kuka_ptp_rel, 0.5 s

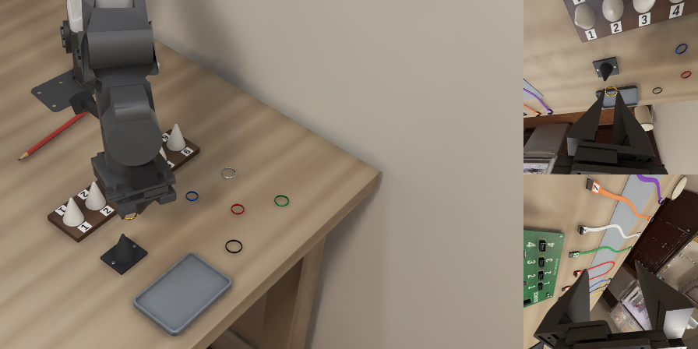R joints -15 -43 145 34 77 37, 298 -299 112, 71 3 -70, 51 67 55, 75. L joints 29 18 91 57 93 10, 382 121 85, 23 -7 -97, 32 95 1, 19. Camera 985 -318 897, -47 53 -71, 69 72 8

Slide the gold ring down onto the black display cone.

L: PTP_REL {A1 0.75, A2 1.30, A3 2.09, A4 -3.89, A5 -1.53, A6 -6.66}
L: GRIP(16.3)
